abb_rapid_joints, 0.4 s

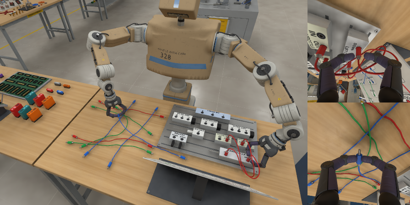R joints 105 28 -123 85 -59 19 22, 448 -246 53, -2 12 -99, -60 80 11, 8, tips 0 -11 130, 0 13 130. L joints 94 41 -134 32 -47 61 -53, 505 473 62, 17 -43 -89, 91 42 -3, 20, tips 0 20 130, 0 -17 131. Torso joints 472. Base. Camera 1088 250 871, -68 -28 -68, -35 94 -4
T_ROB_R: MoveAbsJ [105.0,28.0,-122.8,84.8,-58.8,18.6,21.5], vmax, fine, tool0;
T_ROB_R: g_MoveTo 7.7;
T_ROB_R: Set_thumb [0.0,-11.1,129.7];
T_ROB_R: Set_index [0.0,13.2,129.8];
T_ROB_L: MoveAbsJ [94.2,40.9,-134.0,31.8,-47.4,60.7,-52.5], vmax, fine, tool0;
T_ROB_L: g_MoveTo 20.0;
T_ROB_L: Set_thumb [0.0,19.7,129.9];
T_ROB_L: Set_index [0.0,-17.0,130.5];
Set_torso [472.4];
Set_base [0.0,0.0,0.0];

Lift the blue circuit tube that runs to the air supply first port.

T_ROB_R: MoveAbsJ [105.9,38.3,-124.9,65.1,-59.9,41.9,19.2], vmax, fine, tool0;
T_ROB_R: g_MoveTo 0.0;
T_ROB_R: Set_thumb [0.0,0.0,122.7];
T_ROB_R: Set_index [0.0,-3.9,119.7];
T_ROB_L: MoveAbsJ [107.7,41.9,-143.4,37.2,-54.8,66.3,-57.8], vmax, fine, tool0;
T_ROB_L: g_MoveTo 30.6;
T_ROB_L: Set_thumb [0.0,24.1,130.5];
T_ROB_L: Set_index [0.0,-23.0,130.5];
Set_torso [474.7];
Set_base [0.0,0.1,0.0];
